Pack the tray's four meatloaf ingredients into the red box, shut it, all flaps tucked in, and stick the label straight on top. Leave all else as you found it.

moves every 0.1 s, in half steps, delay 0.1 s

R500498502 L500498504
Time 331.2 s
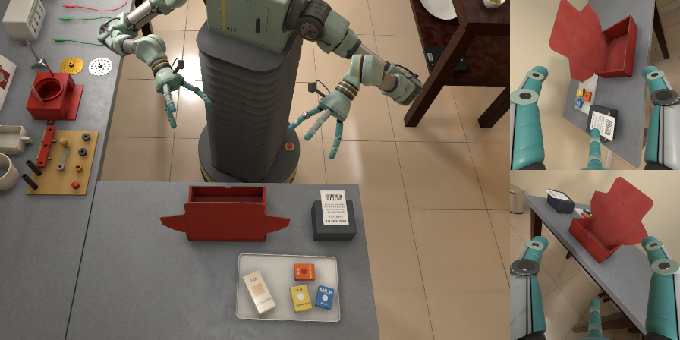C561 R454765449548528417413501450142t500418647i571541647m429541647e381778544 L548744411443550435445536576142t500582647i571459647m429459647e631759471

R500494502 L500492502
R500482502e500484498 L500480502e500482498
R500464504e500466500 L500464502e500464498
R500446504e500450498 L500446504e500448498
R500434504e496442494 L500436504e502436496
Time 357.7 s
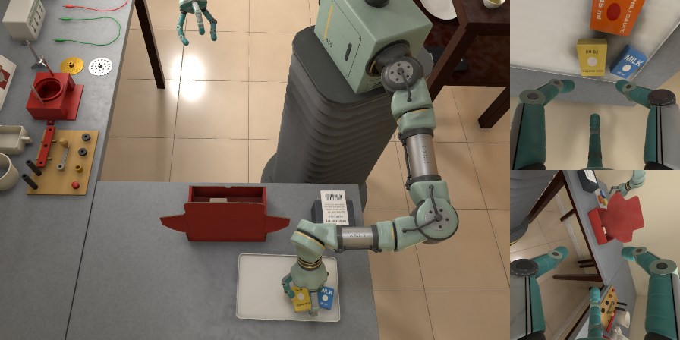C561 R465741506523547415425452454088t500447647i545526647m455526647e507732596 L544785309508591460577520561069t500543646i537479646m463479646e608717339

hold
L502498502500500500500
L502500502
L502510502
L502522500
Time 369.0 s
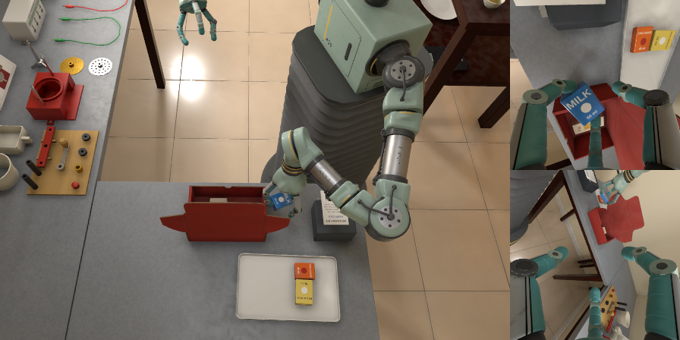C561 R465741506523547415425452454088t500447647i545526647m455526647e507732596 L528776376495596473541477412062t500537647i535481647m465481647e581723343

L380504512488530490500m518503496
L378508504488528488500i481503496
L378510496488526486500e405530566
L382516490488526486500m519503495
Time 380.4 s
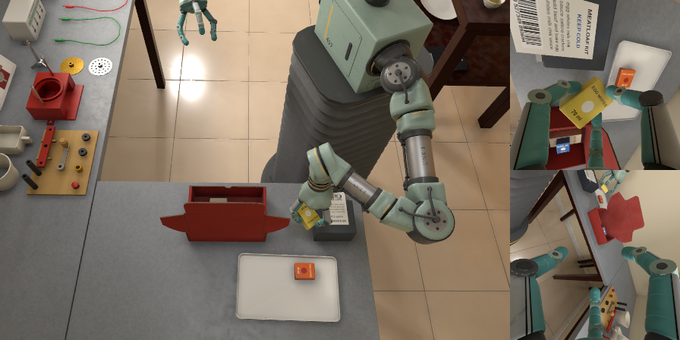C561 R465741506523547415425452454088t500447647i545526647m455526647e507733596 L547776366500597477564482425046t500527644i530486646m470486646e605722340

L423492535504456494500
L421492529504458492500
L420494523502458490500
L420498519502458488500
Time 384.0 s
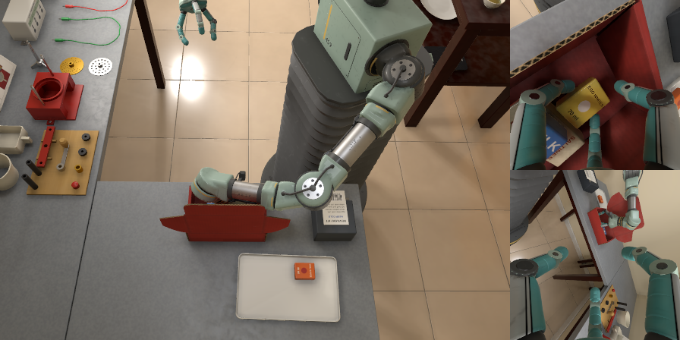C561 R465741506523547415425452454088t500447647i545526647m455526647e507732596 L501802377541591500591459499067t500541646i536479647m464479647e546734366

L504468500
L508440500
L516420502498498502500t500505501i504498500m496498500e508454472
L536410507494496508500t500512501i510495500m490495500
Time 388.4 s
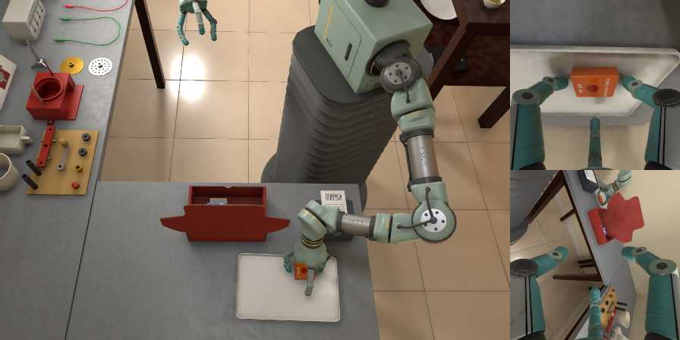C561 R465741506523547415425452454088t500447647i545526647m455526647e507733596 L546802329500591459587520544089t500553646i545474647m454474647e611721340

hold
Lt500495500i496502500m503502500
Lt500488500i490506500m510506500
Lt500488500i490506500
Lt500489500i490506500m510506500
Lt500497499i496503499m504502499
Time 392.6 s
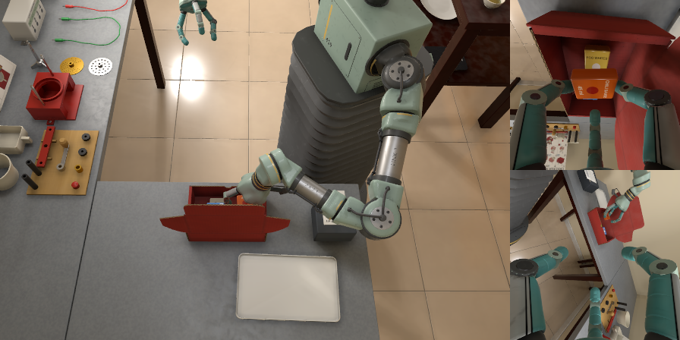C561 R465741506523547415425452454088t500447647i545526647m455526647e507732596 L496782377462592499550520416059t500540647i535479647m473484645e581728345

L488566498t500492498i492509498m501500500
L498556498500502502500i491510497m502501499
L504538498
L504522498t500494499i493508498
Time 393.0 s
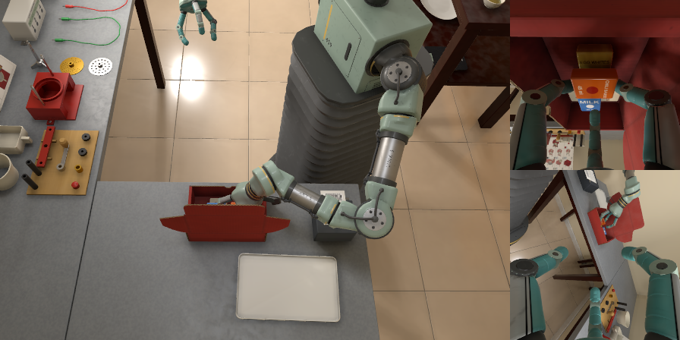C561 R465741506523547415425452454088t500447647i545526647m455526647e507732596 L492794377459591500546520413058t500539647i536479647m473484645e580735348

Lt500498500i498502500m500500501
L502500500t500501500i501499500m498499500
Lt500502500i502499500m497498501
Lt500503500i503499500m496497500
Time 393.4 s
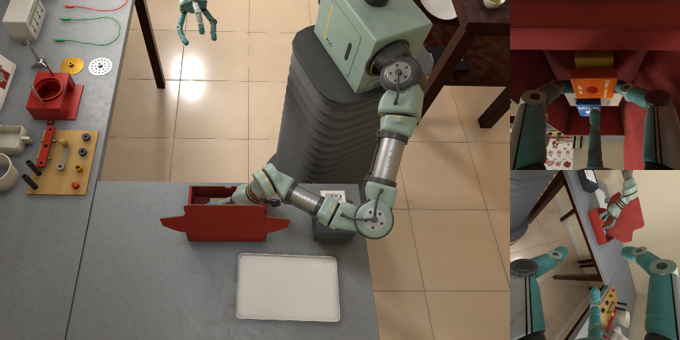C561 R465741506523547415425452454088t500447647i545526647m455526647e507732596 L492796377459591500546521413061t500541647i537478647m473484645e581737348

Lt500504500i504499500m495497500
Lt500507500i507497500m489494501
Lt500505500i504498500
Li501499500m492496502
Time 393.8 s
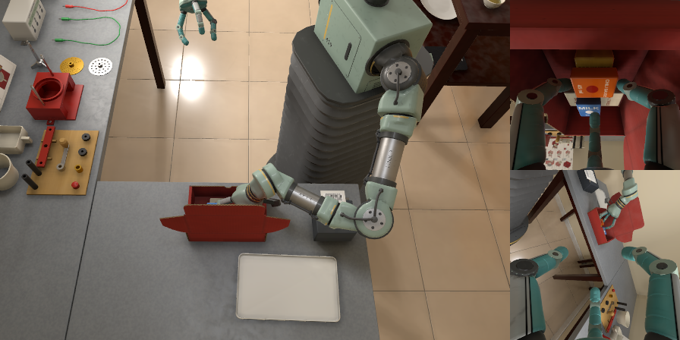C561 R465741506523547415425452454088t500447647i545526647m455526647e507732596 L492796377459591500546521413074t500547647i542476647m465480646e581737348

Lm496498501
hold
Lm499499500
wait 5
L504498500
hold
hold
hold
L502486500
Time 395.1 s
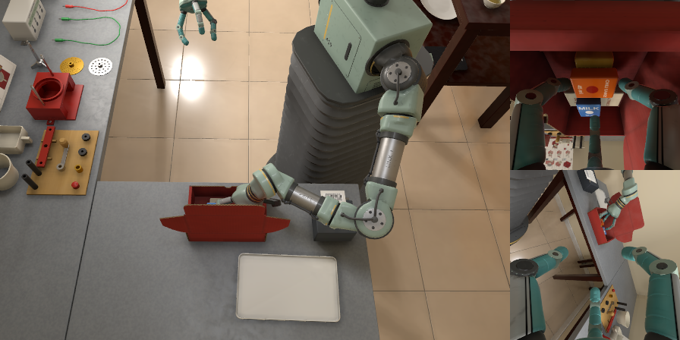C561 R465741506523547415425452454088t500447647i545526647m455526647e507732596 L492796377459591500546521413079t500548647i542476647m459476647e581737348

L502472500
L506448500
L512432504t500504500i503498500m496498500
L526422508i504498500m495497500
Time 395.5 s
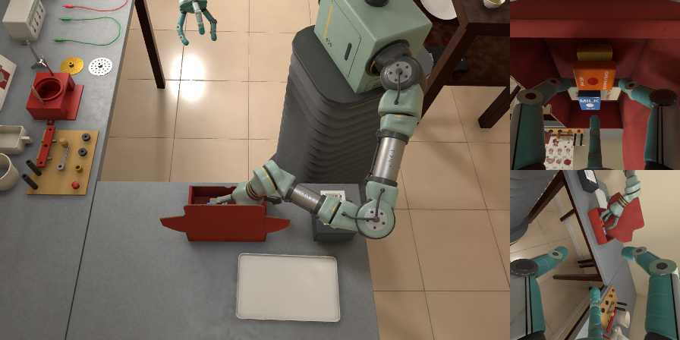C561 R465741506523547415425452454088t500447647i545526647m455526647e507732596 L493790377459591500546521413080t500548647i542476647m459476647e581735347

L542424517
L558432523
L564442527
L556456523
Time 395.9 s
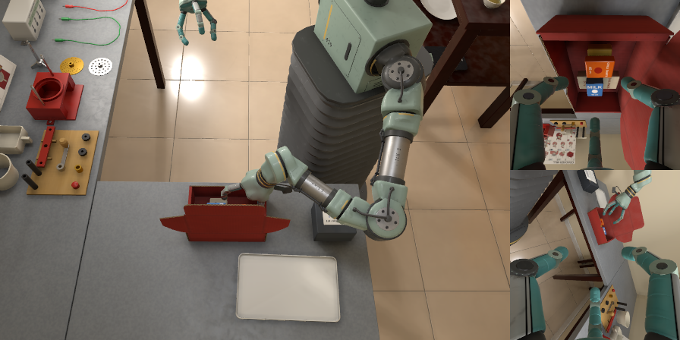C561 R465741506523547415425452454088t500447647i545526647m455526647e507732596 L502776381459591500546521413088t500552647i545474647m455474647e585726343

L540470515
L522484508
hold
hold
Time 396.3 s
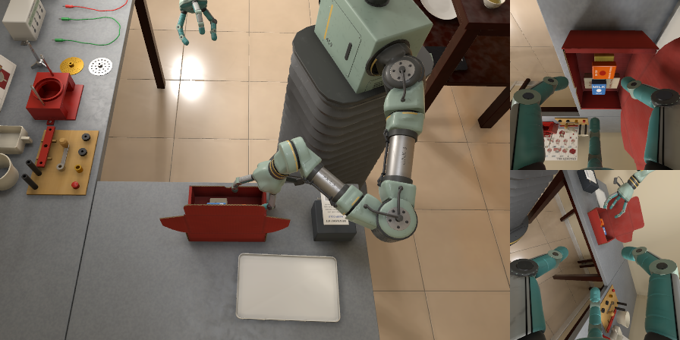C561 R465741506523547415425452454088t500447647i545526647m455526647e507732596 L507772383459591500546521413088t500552647i545474647m455474647e588724342

hold
hold
L502496500
B501497504
B502492512
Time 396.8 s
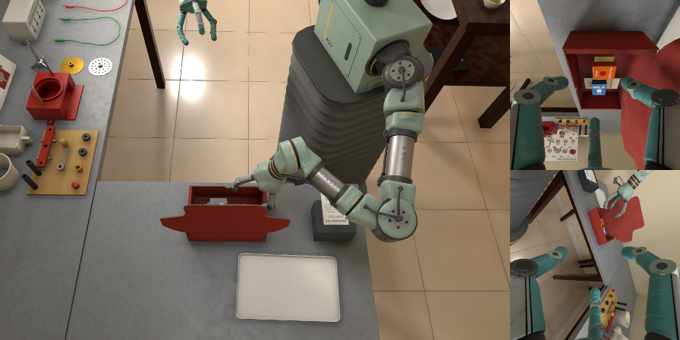C561 R465741506523547415425452454088t500447647i545526647m455526647e506732596 L507772383459591500546521413088t500552647i545474647m455474647e588723342

B505486522
B507481530
B509475538
B510470546
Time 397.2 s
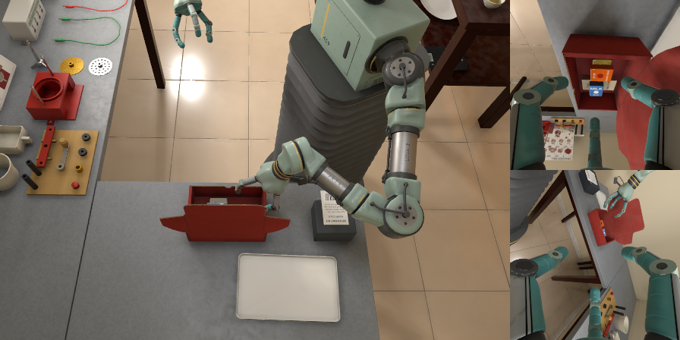C561 R461741502527547416428452449088t500447647i545526647m455526647e497732595 L509772382459591498550521416088t500552647i545474647m455474647e592723346

B512466554
B514462560
B516458566
B518455571
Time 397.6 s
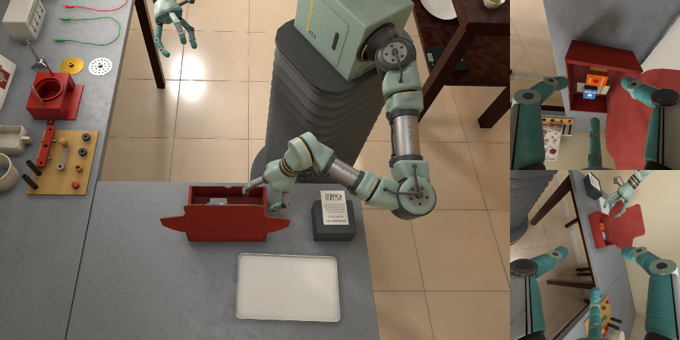C561 R449741494540547421436452439088t500447647i545526647m455526647e471732590 L515772381460591492563521425088t500552647i545474647m455474647e603723358

B519452576
B520449580
B521448583
B521447584
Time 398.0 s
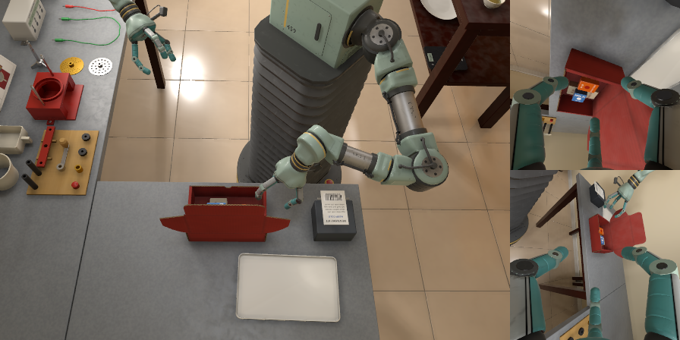C561 R434741477556547432451452427088t500447647i545526647m455526647e435733575 L524772382463591483578521440088t500552647i545474647m455474647e614723379

B521447584
B521447584
B521447584
B520449582
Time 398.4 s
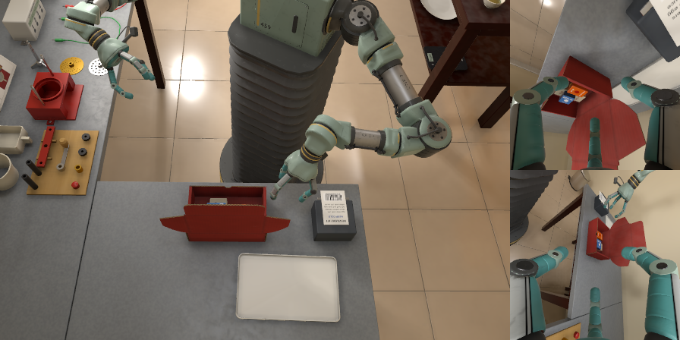C561 R423741455571547448471452417088t500447647i545526647m455526647e399733550 L533772385468591474590521461088t500552647i545474647m455474647e622723404

B520451578
B519453574
B517456569
B515460564
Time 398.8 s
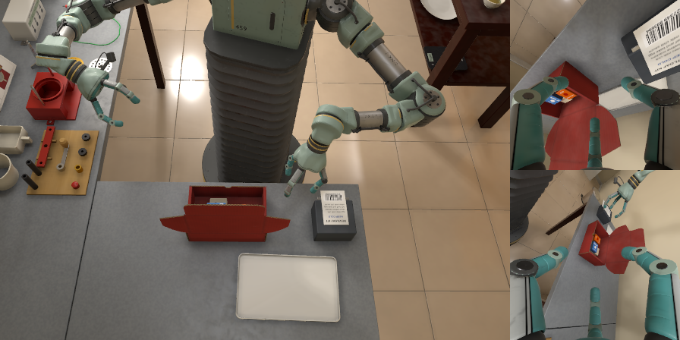C561 R417741432581547466491452413088t500447647i545526647m455526647e372733520 L541772390475591468596521483088t500552647i545474647m455474647e623723429

B513464557
B511468551
B510472543
B508477535
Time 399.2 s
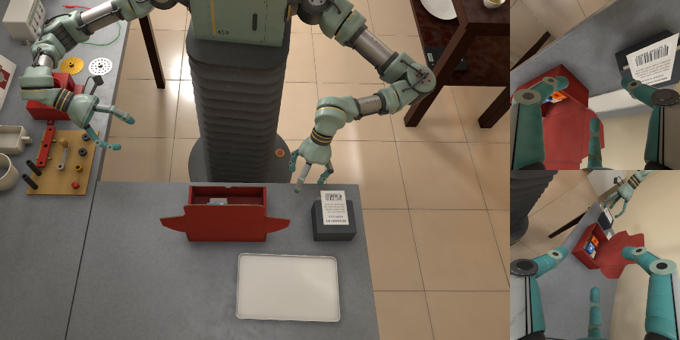C561 R417741415586547481506453412088t500447647i545526647m455526647e358732494 L546772394481591464598520500088t500552647i545474647m455474647e620723447

B506483526
B504489517
B502495509
hold
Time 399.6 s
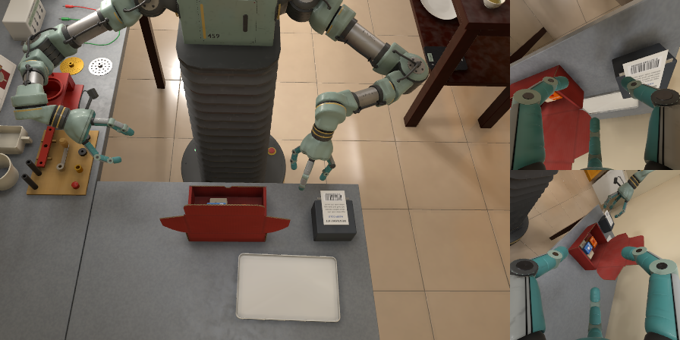C561 R418741406588547488514452413088t500447647i545526647m455526647e352732479 L548772396484591463598520508088t500552647i545474647m455474647e618723456

hold
hold
hold
hold
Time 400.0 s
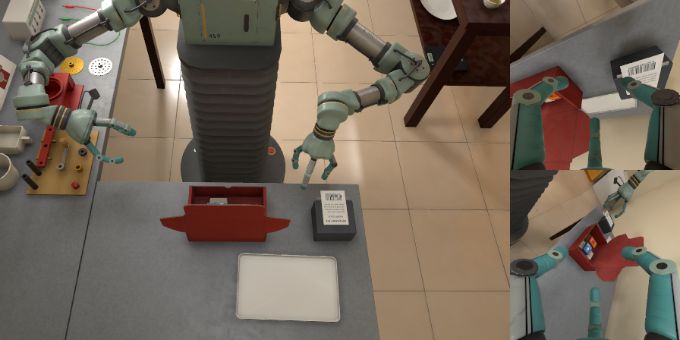C561 R419741406587547488514452413088t500447647i545526647m455526647e352732479 L549772397484591462597521509088t500552647i545474647m455474647e618723456

hold
hold
hold
hold
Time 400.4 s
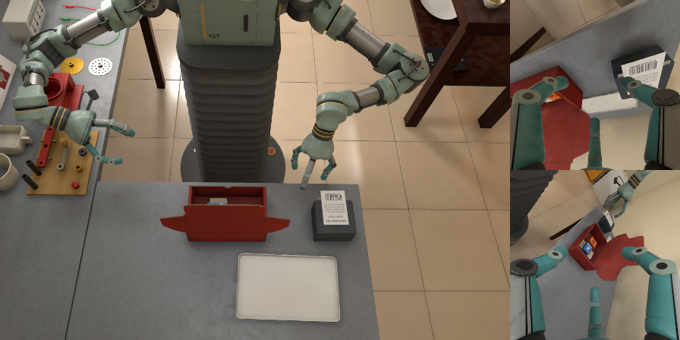C561 R418741406587547488514452413088t500447647i545526647m455526647e352732479 L548772397484591463597521509088t500552647i545474647m455474647e618723456

R508498490 L500494496502498504500
R515502470 L496490488506494510500
R527506440 L494484474514490516500
R537508417 L493480464518486524500
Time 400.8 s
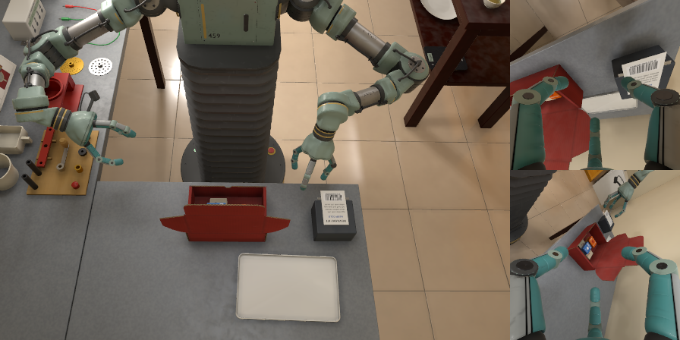C561 R419741404587547488514452413088t500447647i545526647m455526647e353733477 L548771396482591464597523510088t500552647i545474647m455474647e617723455

R546510399 L491474456522482528500
R550510393 L489474454523480532500
R550510391 L487470454523480532500
R550510391 L489472454523480532500
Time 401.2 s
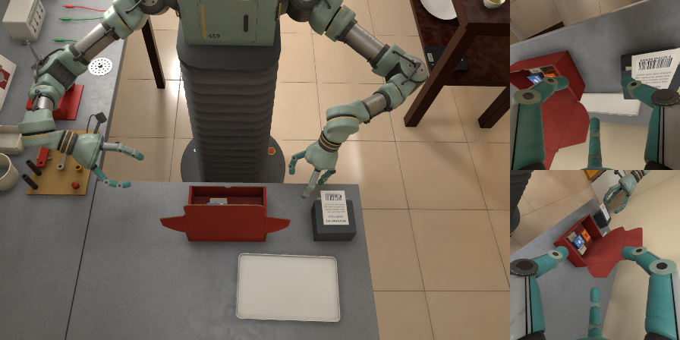C561 R427743386588547489514453413088t500447647i545526647m455526647e363738459 L546768388470592473590536524088t500552647i545474647m455474647e615722452

R550510391 L489472456523480532500
R550510393 L487472454523480532500
R552510397 L487472454523482532500
R554510407 L487472454523482532500
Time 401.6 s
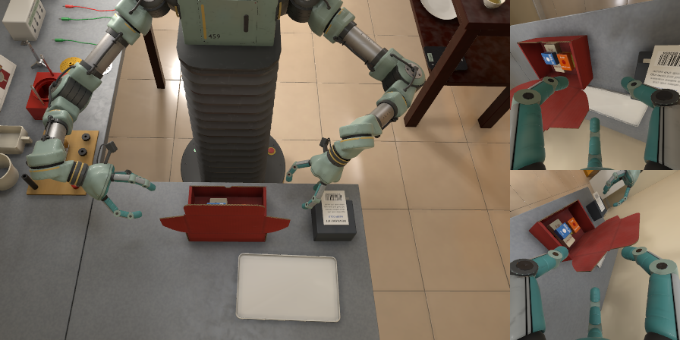C561 R436746366588547489514453413088t500447647i545526647m455526647e378736441 L543763380455587482577549541088t500552647i545474647m455474647e612721447

R557510431 L487472454523480532500
R559508459 L487472456523480532500
R550504483 L487474456523480532500
R536502499 L485474456523480530500
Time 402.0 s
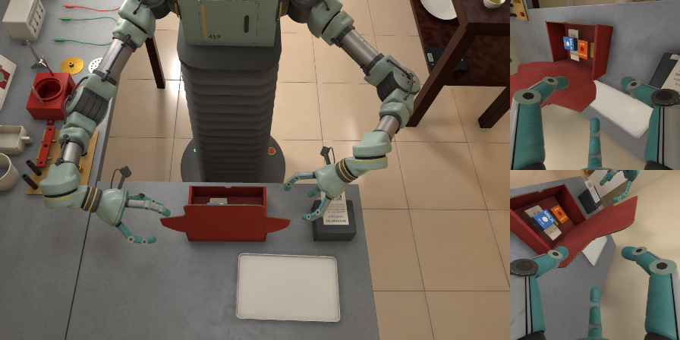C561 R448748351587547489514453413088t500447647i545526647m455526647e394732428 L540758370437577489558556560088t500552647i545474647m455474647e605722440

R518498504498500500500 L485474456523480530500
L483472454523480530500
L483474454523480532500
L483474454521480532500
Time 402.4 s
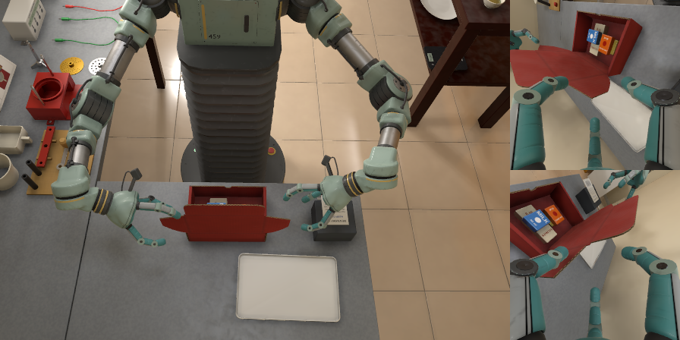C561 R451749351587547488514452413088t500447647i545526647m455526647e395733428 L538754362426566491541555573088t500552647i545474647m455474647e600722435

L481476458521480530500
L477478464520482526500
R500496504 L464484473516486520500e448516471
L452492485510492514500
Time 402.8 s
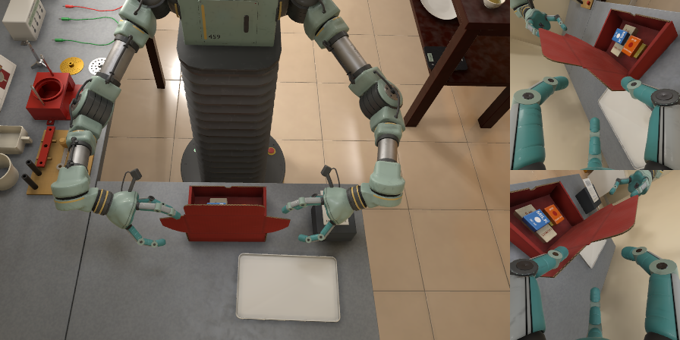C561 R451749351587547488514452413088t500447647i545526647m455526647e395733428 L534749353415552490521550584088t500552647i545474647m455474647e593723430

L452498495
L462500499
hold
L492500506
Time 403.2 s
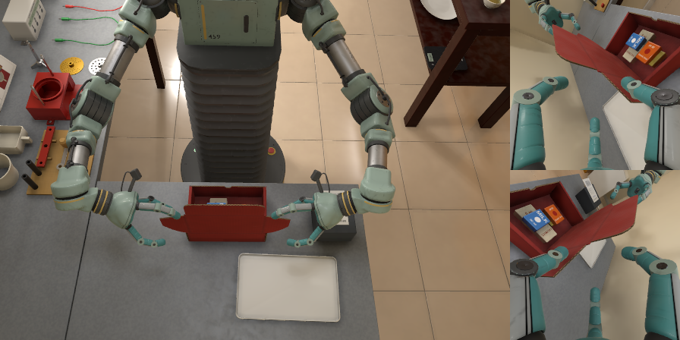C561 R451749351587547488514452413088t500447647i545526647m455526647e395733428 L526748351412547489515548587088t500552647i545474647m455474647e587726428

hold
hold
hold
hold
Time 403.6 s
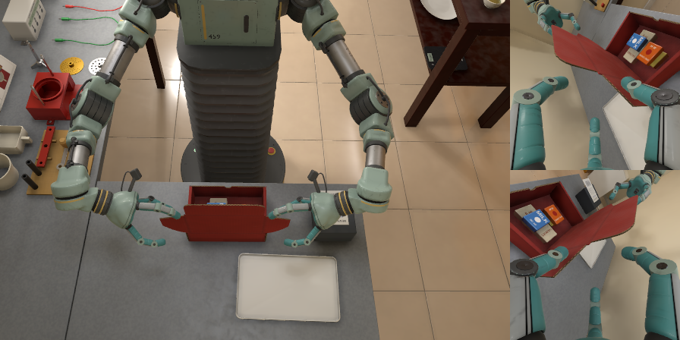C561 R451749351587547488514452413088t500447647i545526647m455526647e395733428 L525749351412547489515548587088t500552647i545474647m455474647e587726428

hold
hold
L498496504
R502496506
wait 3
R514496502496496498500 L484494504496504502500
R530494503490492498500i499499500m501499500 L470492503490508504500i499500500m501501500
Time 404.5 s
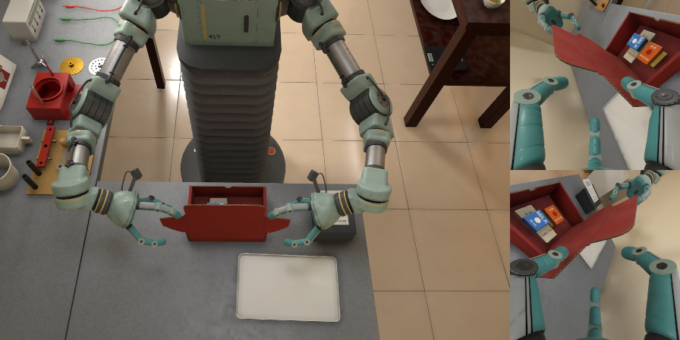C561 R451748351587547488514452413088t500447647i545526647m455526647e395733428 L525749351412547489515548587088t500552647i545474647m455474647e587726428

R544492501482484496500t500501500i500499500m500499500 L456492501482516504500
R546492499476478498500i499499500m501499500 L456492499476522504500
R536492501470474497500t500505500i495497500m505497500 L464492501470526503500t500496499i495503499m505503499
R524492504466472501500t500500499i499500500m501500500 L476494506466528501500t500499500i499501500m501500500e448502477
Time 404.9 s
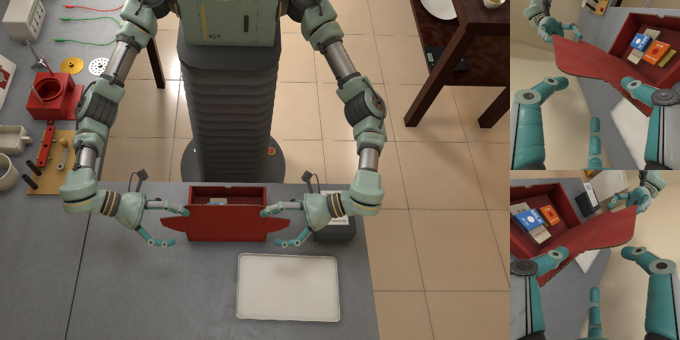C561 R458748351589544492520444420088t500448647i545526647m455526647e400733426 L519748350411544492521556580088t500552647i545474647m455474647e582727425

R512492514464472503500t500504500i495497500m505497500 L486494514464528497500t500496500i496503500m505503500
R510492522462474507500t500499500i501501500m499501500 L490494524462526493500t500501500i501500500m499499500
R508494528462476509500 L492492528462524489500
R507494530462476511500t500501500 L493494530462522489500t500501500m498499500
